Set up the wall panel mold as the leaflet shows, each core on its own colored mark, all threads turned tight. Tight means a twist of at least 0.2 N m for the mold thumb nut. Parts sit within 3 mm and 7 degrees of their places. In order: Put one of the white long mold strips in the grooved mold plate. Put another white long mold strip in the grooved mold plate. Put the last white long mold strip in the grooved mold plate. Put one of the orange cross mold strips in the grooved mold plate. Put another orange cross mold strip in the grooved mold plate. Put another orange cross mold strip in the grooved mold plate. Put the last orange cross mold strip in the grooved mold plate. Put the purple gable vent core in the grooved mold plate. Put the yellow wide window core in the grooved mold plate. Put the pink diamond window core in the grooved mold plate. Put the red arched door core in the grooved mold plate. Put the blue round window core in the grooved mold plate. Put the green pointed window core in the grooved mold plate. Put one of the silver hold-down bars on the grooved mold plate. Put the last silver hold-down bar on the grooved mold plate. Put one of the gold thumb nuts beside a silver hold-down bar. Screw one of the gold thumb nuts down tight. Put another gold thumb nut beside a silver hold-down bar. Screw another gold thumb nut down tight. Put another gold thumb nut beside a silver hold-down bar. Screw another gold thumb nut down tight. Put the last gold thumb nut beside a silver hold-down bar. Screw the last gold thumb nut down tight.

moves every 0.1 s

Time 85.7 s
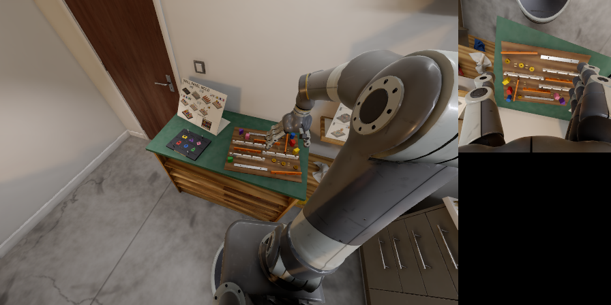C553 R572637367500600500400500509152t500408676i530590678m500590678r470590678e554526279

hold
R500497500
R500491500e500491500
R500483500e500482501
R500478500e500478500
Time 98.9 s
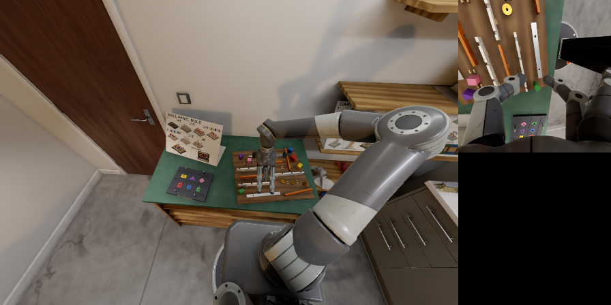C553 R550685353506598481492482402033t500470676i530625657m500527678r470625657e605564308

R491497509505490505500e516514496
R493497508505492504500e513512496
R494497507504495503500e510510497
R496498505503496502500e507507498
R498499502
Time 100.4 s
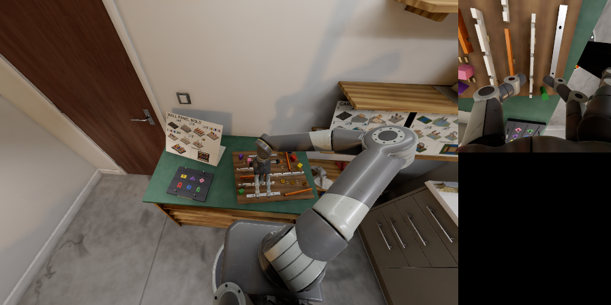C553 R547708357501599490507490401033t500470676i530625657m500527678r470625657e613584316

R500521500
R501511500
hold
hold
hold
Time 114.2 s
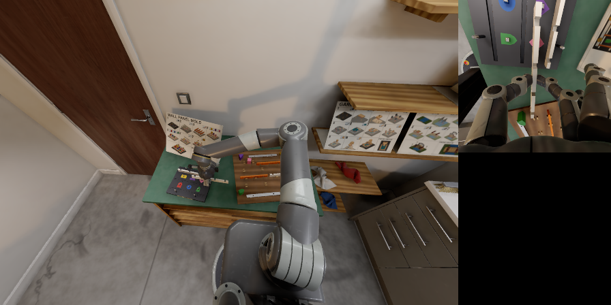C553 R471712360502600509518491598001t500486675i530602674m500510678r470602674e563609351

R448500500501504501500e451509506
R449500501501504500500i500498501r500498501e451509504
R453503501i500496502r500496502e454510501
R460508502e462512499
R475512501
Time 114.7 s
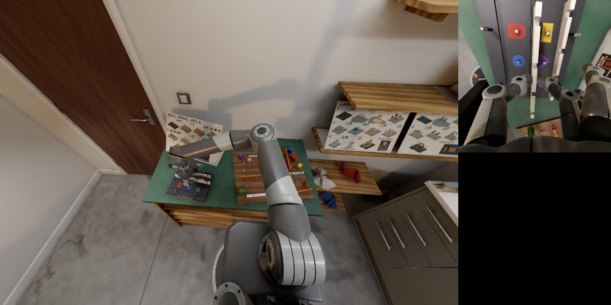C553 R444714361503600509524490597001t500486675i530598675m500510678r470598675e537616352

R489512501
R497508500
hold
R501500500500500501500
hold
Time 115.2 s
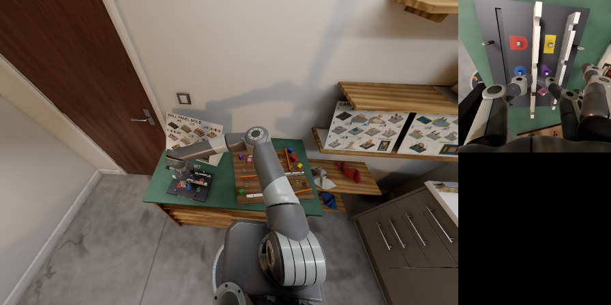C553 R441718361502600509524490597001t500486675i530598675m500510678r470598675e534618352

R501501500
R500506501
R500512501501500500500
R500512501
R500508500
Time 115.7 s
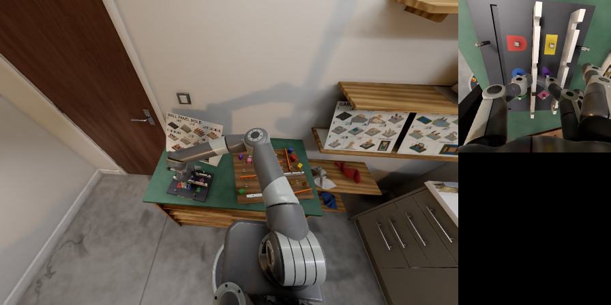C553 R441722361502599510524490597001t500486675i530598675m500510678r470598675e533620352

R501504500
R502502500
R502502500
R500502500
hold
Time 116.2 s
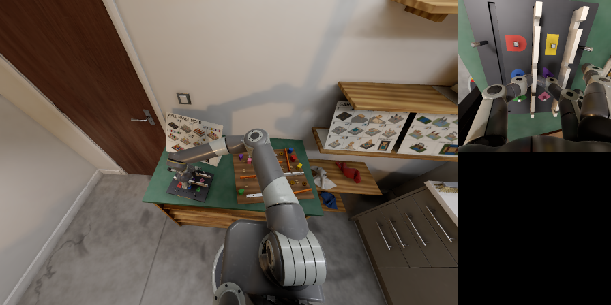C553 R441723361502599510524490597001t500486675i530598675m500510678r470598675e533621352

hold
Rt500516493i500499500m500473486r500499500
Rt500505498m500490496
R501500500t500499500i500501500m500501500r500501500
R501499500t500498500i500501500m500502500r500501500
R500499500t500497500m500503500
R500497500t500496500m500503500
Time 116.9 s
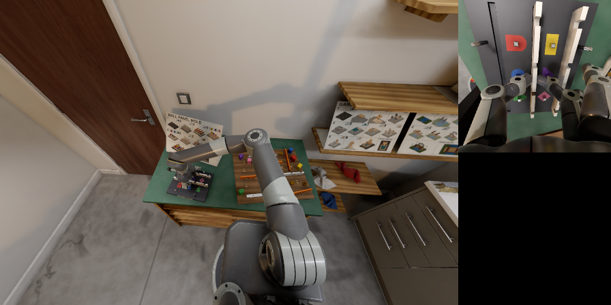C553 R441723361502599510524490597007t500483675i530598675m500513678r470598675e533621352

R500490500t500486500i500513492m500514500r500513492
R502483500i500519488m500514500r500519488
R514476501t500491501i500520487r500520487e517485501
R528473502i500515489r500515489e531484502
R542481504i500509493r500509493e542485501
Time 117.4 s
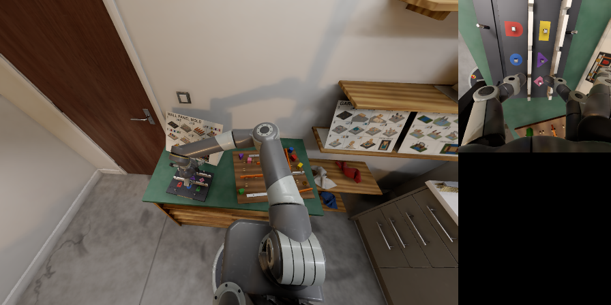C553 R450711362501599511524489597034t500470676i530621661m500527678r470621661e541615352

R549491506i500505496r500505496e546489499
R553500505499499500500
R553499505499498500500i500502498r500502498
R554500504499497499500i500502498r500502498e549490490
R552500505500497499500e546493488
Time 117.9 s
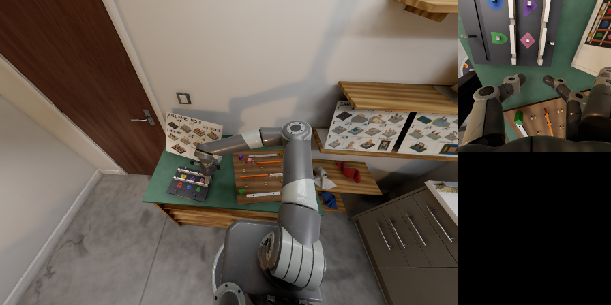C553 R479711365501599510520490597034t500470676i530622659m500528678r470622659e568609350

R552501505500497499500i500503497r500503497e546493485
R553500505499496499500e545491482
R554500505499496499500e545490479
R552500505500496500500r500504496e542492477
R552500505500496500500i500504496e542491474
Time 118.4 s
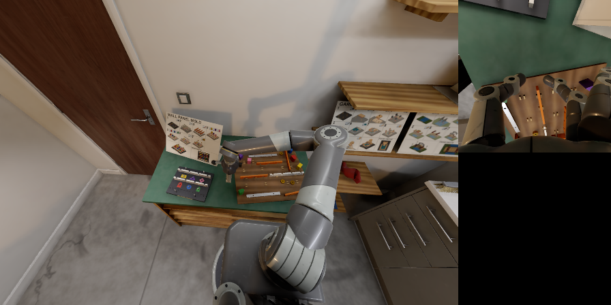C553 R508711367500599511513490599034t500470676i530622659m500528678r470622659e594604339

R552500505500496499500e538490473
R553500504499496499500e536491471
R553500505499496499500
R552500505500495500500
R552500505500495500500e528492468
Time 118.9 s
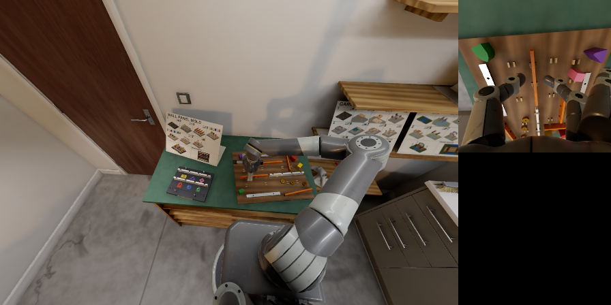C553 R537711370500599510503490599034t500470676i530622659m500528678r470622659e613599322

R553500505500496499500e526493468
R552500505500497499500e523494469
R552500505500497500500e519493470
R552500505499497500500e518493470
R553500505500497500500e516495471
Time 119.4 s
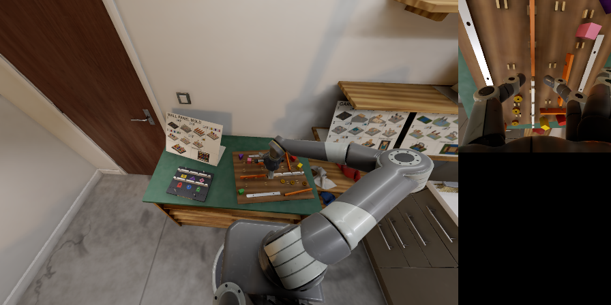C553 R566711373499600510496490599034t500470676i530622659m500528678r470622659e626595304

R553500505500497499500e514498474
R552500505500498499500e512499476
R551501504500499500500e510500478
R547502504e508502482
R540503504e506503487
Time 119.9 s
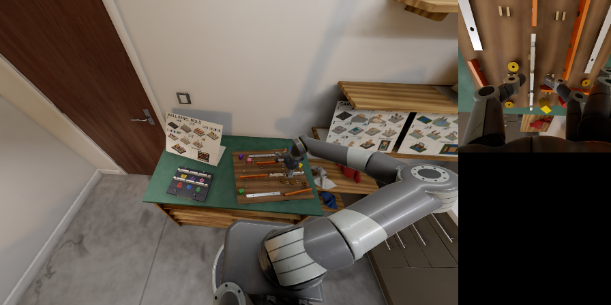C553 R594711375499600510493490599034t500470676i530622659m500528678r470622659e632595291

R527506503e504505493
R515507502e502506499
R507504501500500499500
hold
hold
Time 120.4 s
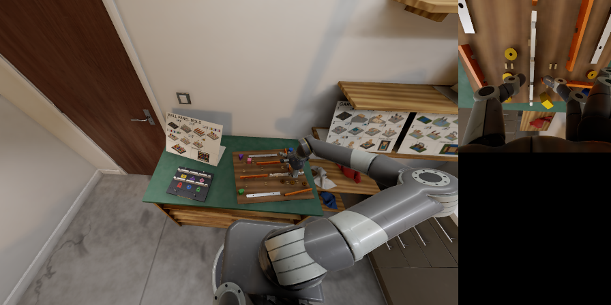C553 R600714376499600510493490599034t500470676i530622659m500528678r470622659e634597289

hold
R500509499t500506500i500503498m500495500r500503498
R500517498
R500519498t500506500m500495500
R500517500t500506500m500495500
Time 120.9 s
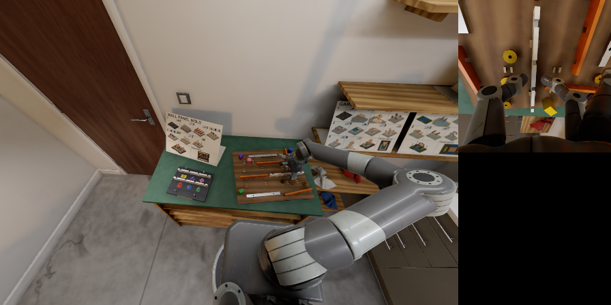C553 R600720375499600510493490599023t500476676i530624657m500523678r470624657e634600290

R499513500t500506500m500495500
R499509499t500506500m500495500
R500504500500499500500t500506500m500495500e502506498
Rt500506500m500495500e501503499
Rt500506500m500495500
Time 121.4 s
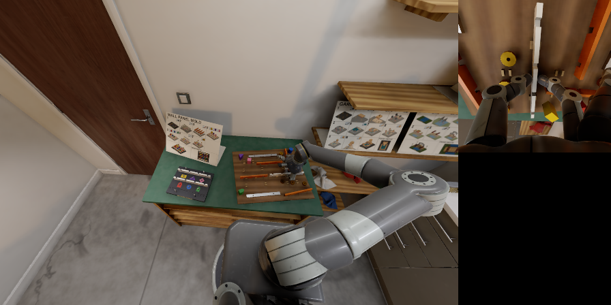C553 R600724375499600510492490599008t500484676i530625657m500515678r470625657e634603291

R500499500500501500500t500506500m500495500
Rt500503500m500498500
R500500500500499500500t500508496i500497503m500487494r500497503
R500500500500499500500t500516491i500493506m500474486r500493506
R500499500500501500500t500523487i500493506m500465479r500493506
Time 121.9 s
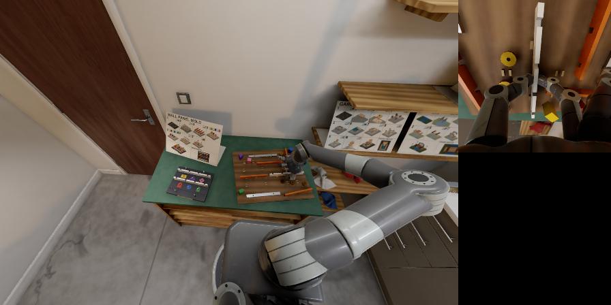C553 R600724375499600509493491599002t500487675i530621661m500513677r470621661e634603291

R500492500t500522488i500492506m500467481r500492506
R498485500i500492506m500467482r500492506
R489478498t500521489i500492506r500492506
R478475495500499500500i500492505r500492505e497484498
R464480493i500492505r500492505e495490505
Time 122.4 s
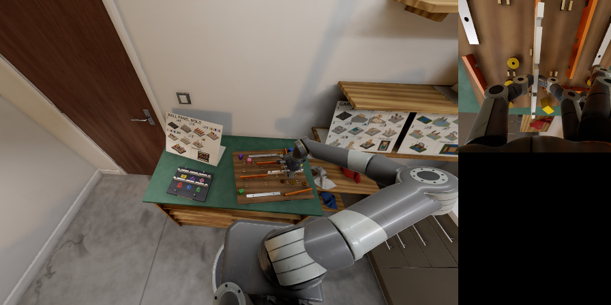C553 R593713374499599510493490599001t500488675i530609669m500513677r470609669e633597290

R454490492500500500500i500492505r500492505e493492512
R449497492500501500500i500492505r500492505e491497519
R448500491499502500500i500492504r500492504e490500522
R449500490499502500500e489503524
R449500490500502500500
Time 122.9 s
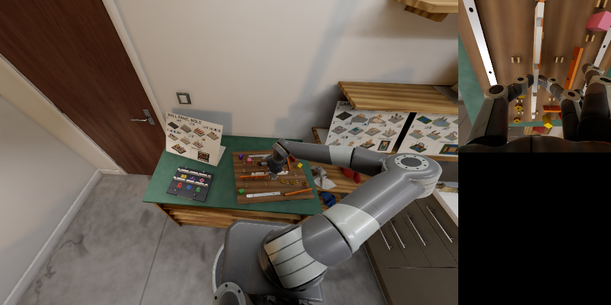C553 R565712369500600510496490599001t500488675i530598675m500513677r470598675e628596300

R449500491500503501500i500496501r500496501
R449500490500503501500e483506528
R449500490500503500500e481508530
R449500491500504500500e477508532
R449500491500504501500e474510532
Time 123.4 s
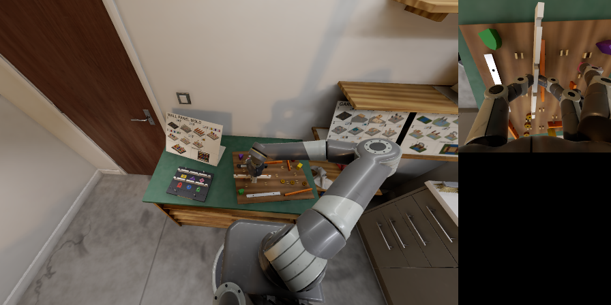C553 R537712364501600510503490599001t500488675i530594676m500513677r470594676e618598317

R449500490500504501500e471509532
R449499491500504500500e470510532
R449500491500504500500
R449500491500504501500
R449499490500504501500e460511528
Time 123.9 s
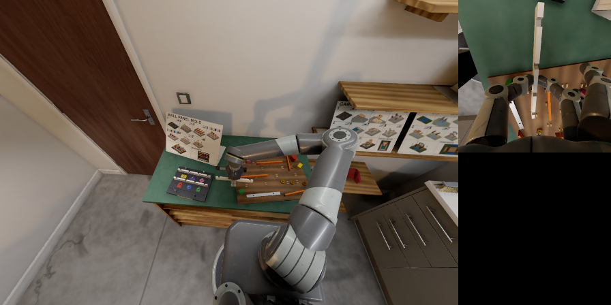C553 R509712359501600510511490599001t500488675i530594676m500513677r470594676e600604335

R449499490500504500500e457512527
R449500491500504500500e457511524
R449500491500504501500e455511521
R449500490501503501500e454510518
R449499490501503500500e451509516
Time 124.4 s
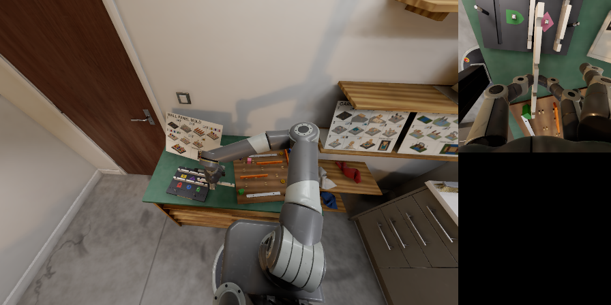C553 R480711353502599510519490598001t500488675i530594676m500513677r470594676e574608348

R449500490500503500500e451509513
R449500491500503501500e452509510
R450500490500503501500e452509506
R450500490e451508504
R450501491e453509501
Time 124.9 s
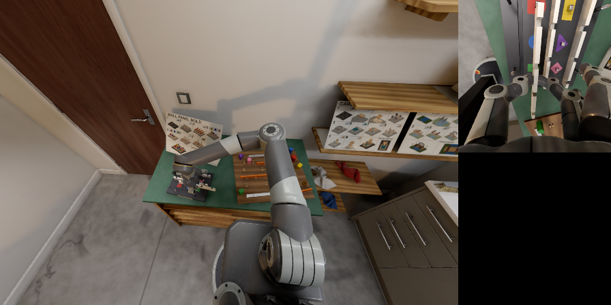C553 R452713348502600509523490597001t500488675i530594676m500513677r470594676e547615353

R454504492e454508498
R463510492e463513497
R476510496
R489511498
R498508499
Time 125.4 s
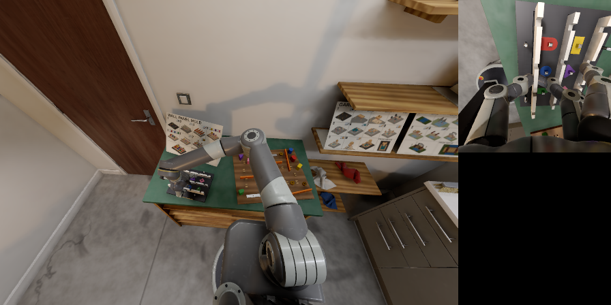C553 R437718345503600509523490597001t500488675i530594676m500513677r470594676e529620351

hold
hold
R500499500500501500500
hold
R500501500
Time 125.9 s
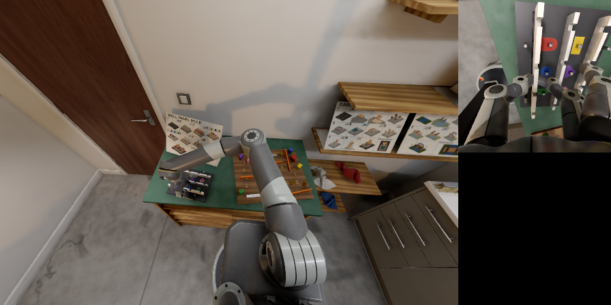C553 R437718345502600509524490597001t500488675i530594676m500513677r470594676e529621351

R500506499502500500500
R499511499503500500500
R499511499
R500509500
R501505499
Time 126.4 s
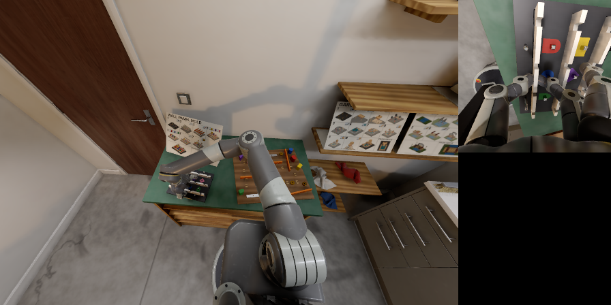C553 R437723345503599512524488596001t500488675i530594676m500513677r470594676e528623351

R502502499
R501502500
R500502500
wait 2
Rt500511495m500482492
R500500500t500499500m500499500
R500499500t500498500m500501500
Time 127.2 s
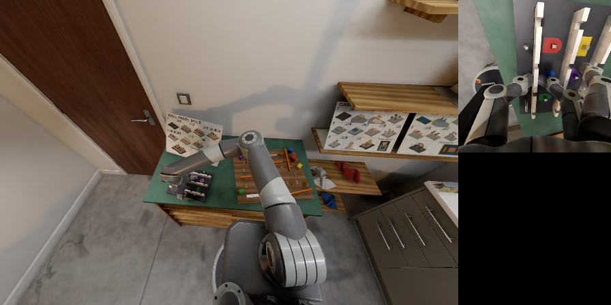C553 R437724345502599512524488596003t500487675i530594676m500513677r470594676e528623351

Rt500498500m500502500
R500499500t500497500m500503500
R500497500t500491500i500509496m500508500r500509496
R500489500t500485500i500519490m500514500r500519490
R502480501t500487500m500510500e504490501
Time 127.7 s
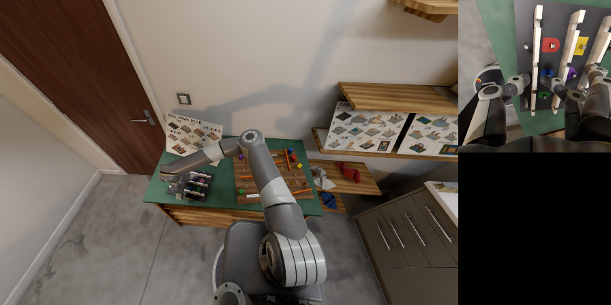C553 R437720345502599512524488596025t500476676i530606670m500524678r470606670e528621351

R516475504i500516490r500516490
R532475508i500513490r500513490
R544482511500499500500i500511491r500511491e543486503
R550493512499497499500
R553499513499496499500i500504497r500504497
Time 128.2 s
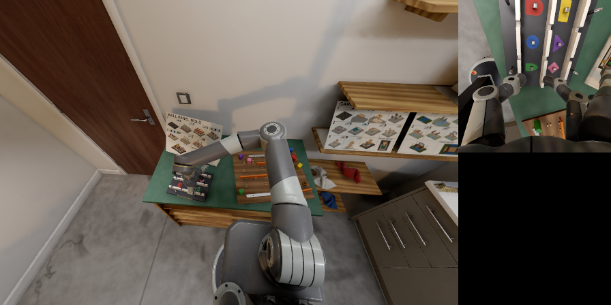C553 R458711350502599512521488597033t500470676i530623658m500527678r470623658e547613353

R553500514499495500500
R554500513499494500500e553492491
R553500513499493499500e553492488
R553500513499493499500e551492485
R552500514499493499500e547490483
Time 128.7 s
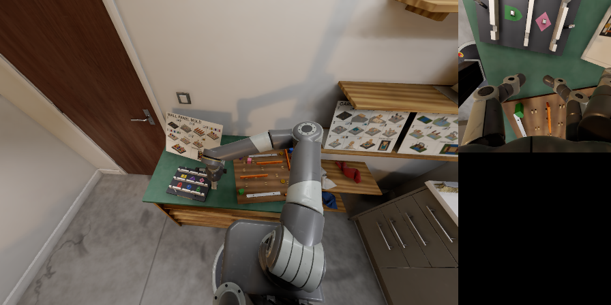C553 R487711357500599511508489599033t500470676i530625657m500527678r470625657e577608347

R553500514499493499500e547488479
R553501513499493500500e545490476
R553500513499493500500e542490474
R553499514500494499500e539490473
R552500513500495499500e536492472
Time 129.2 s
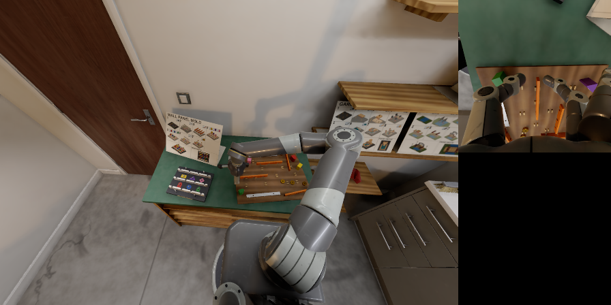C553 R517711365499599510495490599033t500470676i530625657m500527678r470625657e601602333

R552501513499496500500
R549503512
R542505511500499500500
R529508508e514502486
R517509504e508505493
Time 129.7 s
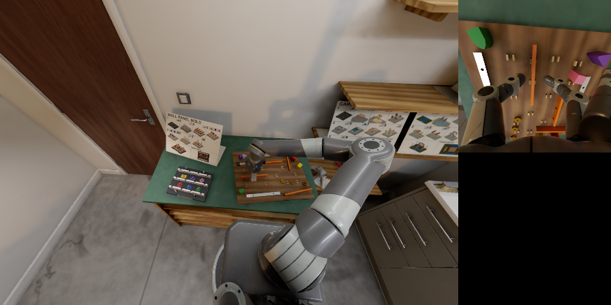C553 R538714370498600510491490599033t500470676i530625657m500527678r470624657e615600320

R507506502e503503498
Re499501501
hold
hold
R501508500t500503500m500497500
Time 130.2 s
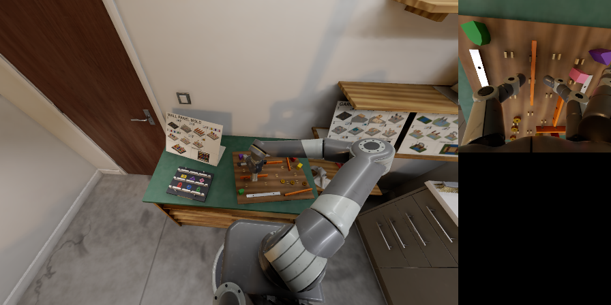C553 R540715371499600510492490599033t500470676i530625657m500527678r470625657e616601319

R502517500t500504500m500496500
R501519501
R501516501t500504500m500496500
R500512499t500504500m500496500
R500508499t500504500m500496500e499508502
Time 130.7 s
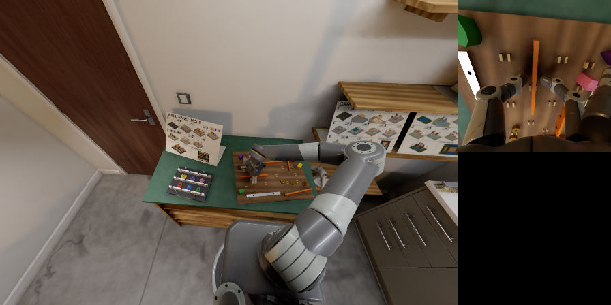C553 R540724371499600510492490599022t500476675i530625657m500521678r470624657e616606321

R500504500t500504500m500496500e501506500
Rt500504500m500496500
R500500500t500504500m500496500
Rt500504500m500496500
Rt500504500m500496500
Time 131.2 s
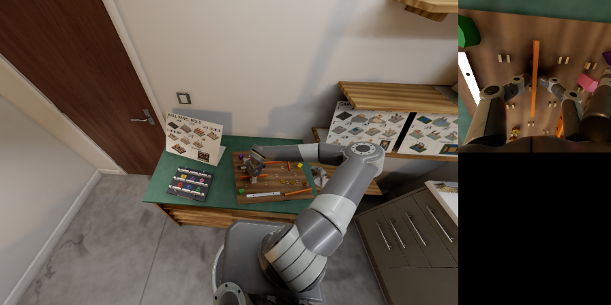C553 R540724371499600510492490599011t500481675i530625657m500516678r470624657e616607321

Rt500504500m500496500
Rt500504500m500496500
R500499500t500504500m500496500
R500493500t500499500m500499500
R499484500t500507497i500498502m500487494r500498502
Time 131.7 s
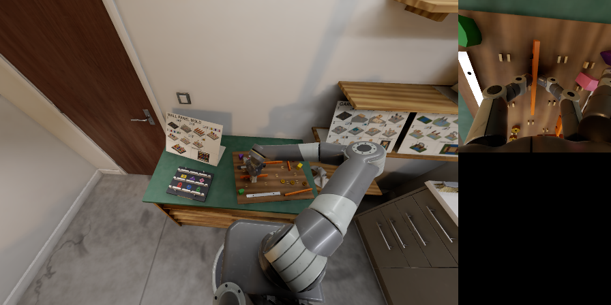C553 R540722371499600510492490599006t500484676i530624657m500513678r470624657e616606321

R495472499t500516493i500495505m500474487r500494505
R488464499t500522489i500492506m500467481r500492506e495478499
R474468498500499499500i500492507m500469482r500492506e488484508
R460478497499496499500t500522489i500492506m500468482r500492506e479492519
R452488497499492500500i500492506r500492505e471498526
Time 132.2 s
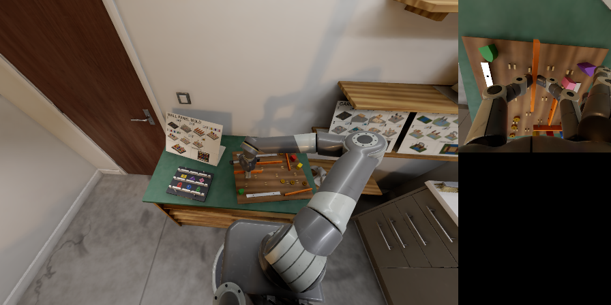C553 R526707370499600510487490599001t500486675i530614666m500510677r470614666e611597324

R450495497500489500500i500492505r500492505e469501527
R449499496500486500500i500492505r500492505e467503527
R449500496500483500500i500492505r500492505e464504526
R449500496500482500500i500492505r500492505e463504524
R449500496500481501500r500491504e463504521
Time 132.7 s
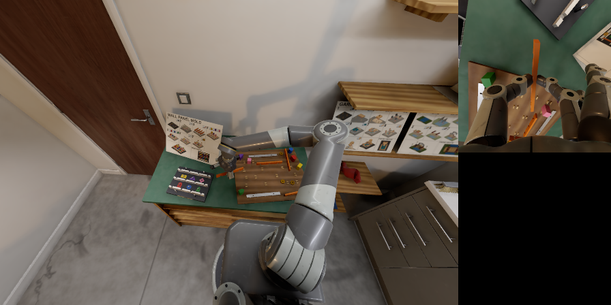C553 R498707368497600509458491591001t500486675i530602674m500510677r470601673e591599339

R449500496500480501500e462504519
R449499496500479501500i500499500r500495502e460504517
R449499496500478501500e460504515
R450500497501478501500e459505513
R450500496501479501500i500497501r500499501e458506511
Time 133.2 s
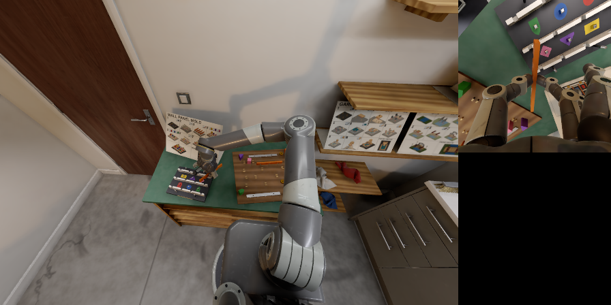C553 R470707366493600506425490566001t500486675i530600674m500510677r470595676e568601348

R449500496500480500500e457507509
R449499496500480500500i500496502e456507507
R449499496500481501500e457505504
R449499497500483501500e456507502
R449500497501485501500e455510500
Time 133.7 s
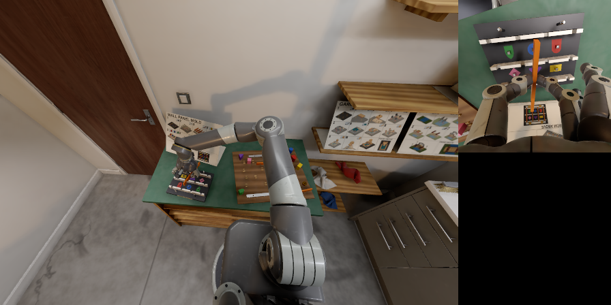C553 R441707364491600503407491535001t500486675i530595676m500510677r470595676e542605352

R449501496501488501500e454508497
R451504496500491501500e455511495
R457509497501495501500e461515494
R466515497501498501500
R480517498
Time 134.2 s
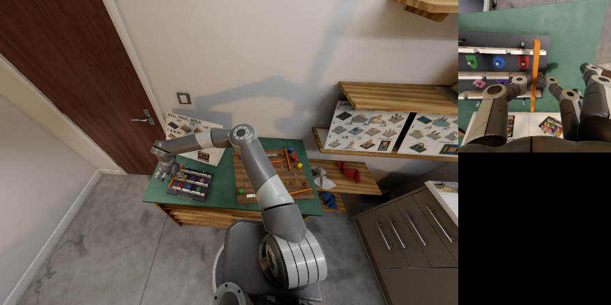C553 R418712362491600502403491524001t500486675i530595676m500510677r470595676e519612349

R492514500
R499508501
hold
hold
hold
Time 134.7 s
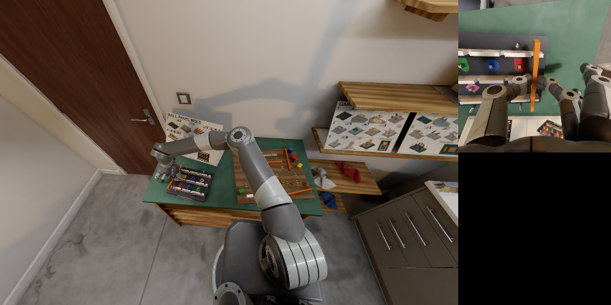C553 R417715362490600502403490524001t500486675i530595676m500510677r470595676e516614348

R500501499507500498500
R500502498513500496500
R500502497510500497500
R500503499
R501506501501500500500
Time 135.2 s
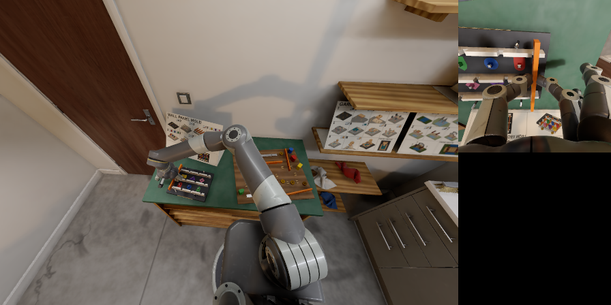C553 R417716362494599515403491523001t500486675i530595676m500510677r470595676e512611346

R501508501
R500509500
R500509500
R501509500e500510501
R500508500e502510501
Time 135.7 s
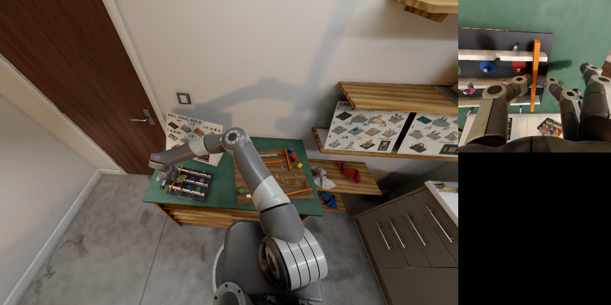C553 R417722362494599515403491523001t500486675i530595676m500510677r470595676e512614347

R500507500e500505500
R500505499
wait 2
Rt500516493m500475488
R501500500t500506498m500491497
Rt500499500m500501500
R500499500t500498500m500502500
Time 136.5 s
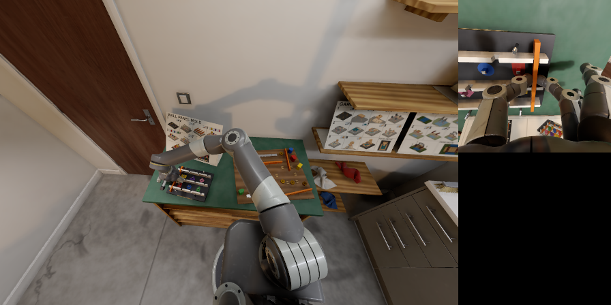C553 R417723362494599515403491523003t500485675i530595676m500512678r470595676e512615347

R500499500t500497500m500502500
R500497500t500496500m500503500
R500490500t500486500i500514492m500514500r500515492
R503483500t500488500i500520488r500517491
R518480501i500521487r500517490
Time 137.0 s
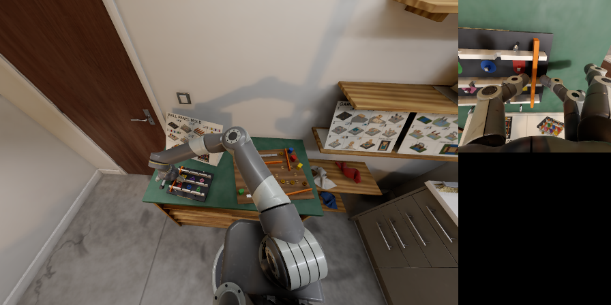C553 R417719362494599515403490523025t500475675i530606671m500523678r470606671e513612347

R534483501i500515489r500515489e534484509
R546489501i500511492r500513490
R551495501499502500500i500507494r500510492
R552499501499506500500r500506495e547491506
R553500501499509500500i500502498
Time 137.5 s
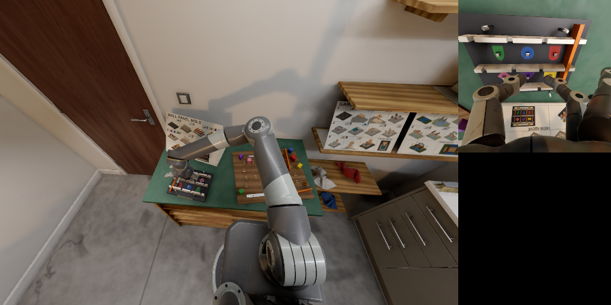C553 R441714362494599516404490527033t500471675i530623658m500527678r470623658e536604351

R553501502498511499500
R553501502498513499500e544492498
R553500502498514500500e546496496
R553500503498515500500e546496494
R553500503498517500500e546494491
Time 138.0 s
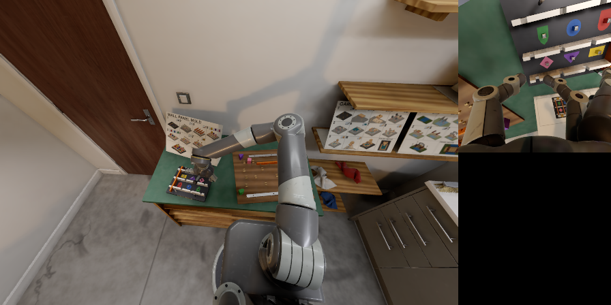C553 R471713363496599514414490550033t500471675i530624657m500527678r470624657e561600350

R552501503498518501500e543497489
R552500504498518501500e545497486
R553500506498518501500e543498484
R553500507498518500500e541497482
R552500508498519501500e541497479
